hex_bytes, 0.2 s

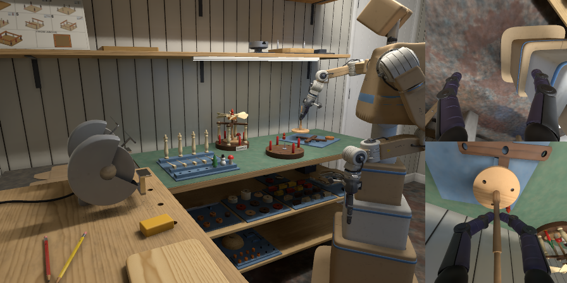R 605 325 1930, -31 93 22, -56 0 -83, 6, tips 0 -10 146, 0 12 146. L 538 558 1040, 0 100 0, 39 0 92, 126, tips 0 75 146, 0 -74 147. Base. Camera 1263, 0 24 97, 100 1 0

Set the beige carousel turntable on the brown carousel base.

80DA397848417FD8B7FFF800800800800800800800800800800800800000800800800800800800800800800
